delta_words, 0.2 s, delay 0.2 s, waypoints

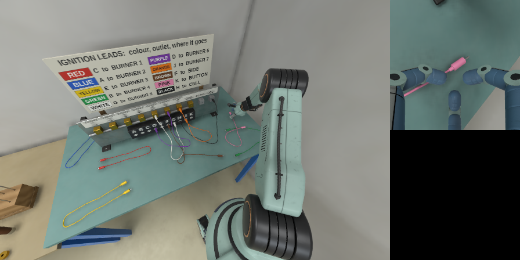R 289 685 707, -17 84 51, 68 -28 68, 26, tips 0 -21 133, 18 10 133, -19 10 133. Base. Camera 1547, 0 78 62, 100 0 0

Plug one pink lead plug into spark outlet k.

R left 10 down 26 away 28 ccw 1 tipright 1 open 1t500499500i499500500m500500500 B501500500
